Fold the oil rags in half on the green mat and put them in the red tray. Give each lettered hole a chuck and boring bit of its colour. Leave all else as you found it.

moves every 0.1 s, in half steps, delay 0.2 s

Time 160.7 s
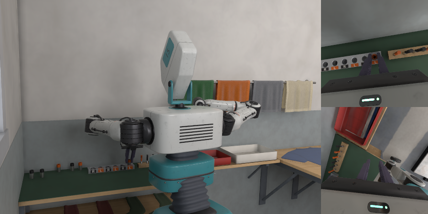C508 R550614667495599513565513425034e628555660 L454644693484589543594500534021e421572604

L500502500
L500504500
L500506500
L500508500
L500508500
L500512500
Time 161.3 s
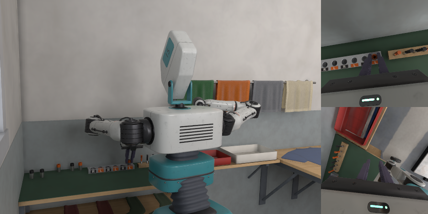C508 R550614667495599513565513425034e628555660 L454645693484589543594500534021e421572604

L500516500
L500520500
L500524500
L499526497
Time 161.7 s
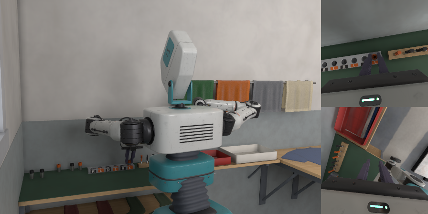C508 R550614667495599513565513425034e628555660 L454645693484589543594500534021e421572604

L499530497
L499532497
hold
hold
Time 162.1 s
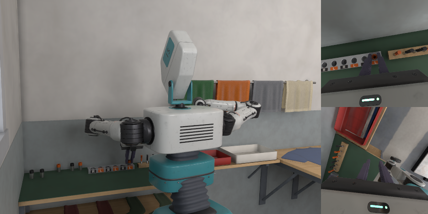C508 R550614667495599513565513425034e628555660 L454645693484588544594500534021e421572604

L501528498
L501524498
L501520498
L501514498
L501508498
L501502498
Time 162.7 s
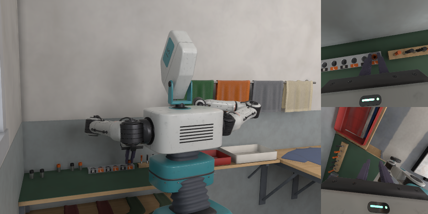C508 R550614667495599513565513425034e628556660 L454645693484588544594500534021e420572604

L501498498
L500494500
L500494500
hold
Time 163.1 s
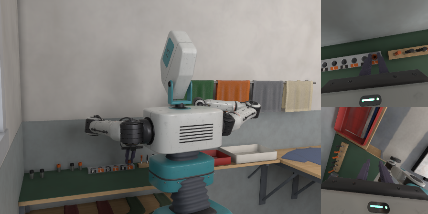C508 R550614667495599513565513425034e628556660 L454645693484589543594501534021e421572604

hold
L500502500
L500506500
hold
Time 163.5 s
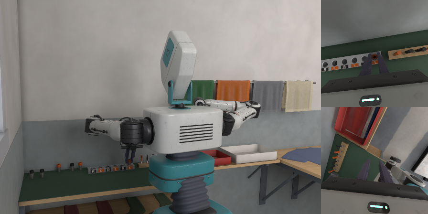C508 R550614667495599513565513425034e628555660 L454644693484589543594500534021e421572604

hold
L500500500500500500514
hold
hold
hold
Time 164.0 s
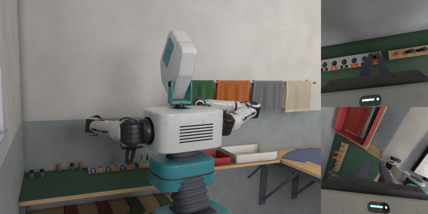C508 R550614667495599513565513425034e628555660 L454645693484589543594500534021e421572604

hold
hold
L500486494
L502470490
L504464489
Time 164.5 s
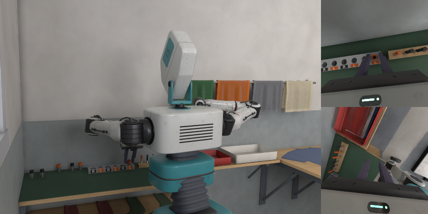C508 R550614667495599513565513425034e628555660 L454645693484589543594500534035e421572605

L504468489
L500476489
L494486487500498500500
L480492484500496500500
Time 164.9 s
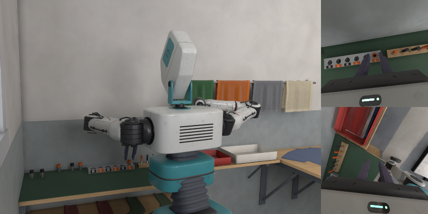C508 R550614667495599513565513425034e628555660 L455638690484589543594500534035e419568603

L465492480500496500500
L452494475500496500500
L445496475501496498500
L445498477500496500500
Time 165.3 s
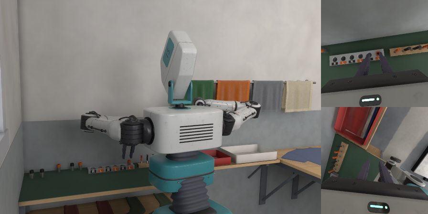C508 R550614667495599513565513425034e628555660 L451635687483589543593500536035e415567600

L448500480500494500500
L447500482500492500500
L444500483500494500500
L442500484500494500500
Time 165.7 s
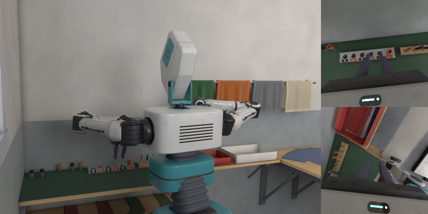C508 R550614667495599513565513425034e628555660 L439635682482589543592500539035e408566591

L442500484500492500500
L439500485499492502500
L439500485499492502500
L439500485500492500500e484494470
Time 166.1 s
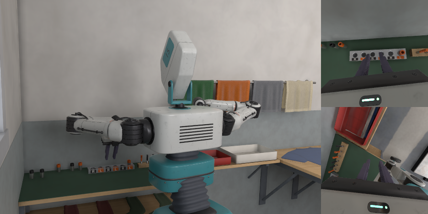C508 R550614667495599513565513425034e628555660 L426635678480589542590499544035e404566584

L439498487500492500500e484494470
L438498489500492500500e487498473
L440500490500492500500e488502476
L442500490502494501500e489502479
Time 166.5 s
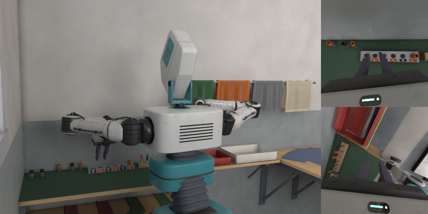C508 R550614667495599513565513425034e628555660 L413634674477589540587500549035e400565578

L442500490502494501500e495496481
L443500491500492500500e493500484
L443500493499492502500e496502488
L442502495499494502500
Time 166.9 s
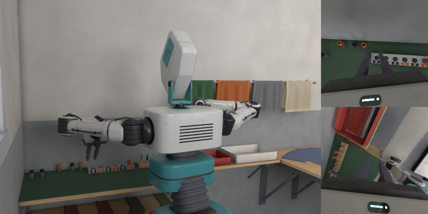C508 R550614667495599513565513425034e629555660 L399634672475588540584499554035e398565573

L439504498500494500500
L440506500500494500500
L445508504502494501500
L454508508502496501500
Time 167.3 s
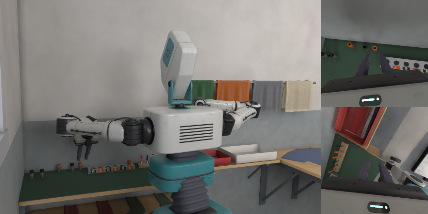C508 R550614667495599513565513425034e628555660 L386635671473588538581500558035e397566571

L460510510500496500500
L472514513500496500500
L482518512
L487524512
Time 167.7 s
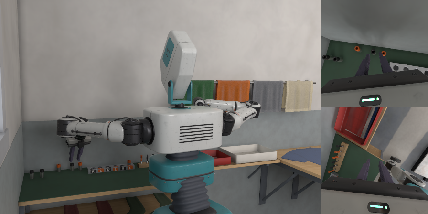C508 R550614667495599513565513425034e628555660 L376636672472588538579499561035e398568572

L489530513
L493532512
L494530510
L495518507
